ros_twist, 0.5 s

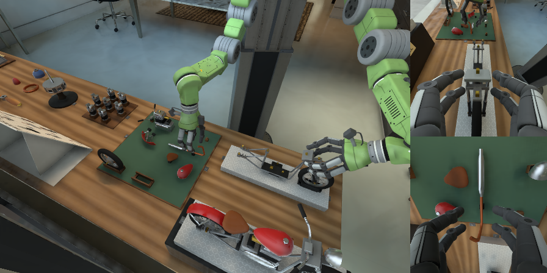R 476 -369 69, 21 4 -98, -89 43 -17, 50, tips 18 -33 146, 18 33 147, -18 33 147, -18 -33 147. L 606 17 162, -32 -69 -65, -91 42 0, 49, tips 18 32 145, 18 -34 146, -18 -33 146, -18 31 146. Base. Camera 989 -327 689, -66 1 -75, -1 100 2

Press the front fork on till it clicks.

right_twist: {linear: {x: 0.000, y: 0.000, z: 0.000}, angular: {x: 0.00, y: 0.00, z: 0.00}}
right_gripper: {position: 0.049}
right_thumb: {thumb_x: 0.000, thumb_y: 0.000, thumb_z: 0.000}
right_index: {index_x: 0.000, index_y: 0.000, index_z: 0.000}
right_middle: {middle_x: 0.000, middle_y: 0.000, middle_z: 0.000}
right_ring: {ring_x: 0.000, ring_y: 0.000, ring_z: 0.000}
left_twist: {linear: {x: 0.005, y: 0.016, z: 0.023}, angular: {x: 0.00, y: 0.00, z: 0.00}}
left_gripper: {position: 0.052}
left_thumb: {thumb_x: 0.000, thumb_y: 0.003, thumb_z: 0.000}
left_index: {index_x: 0.000, index_y: 0.000, index_z: 0.000}
left_middle: {middle_x: 0.000, middle_y: 0.000, middle_z: 0.000}
left_ring: {ring_x: 0.000, ring_y: 0.000, ring_z: 0.000}
cmd_vel: {linear: {x: 0.000, y: 0.000}, angular: {z: 0.000}}
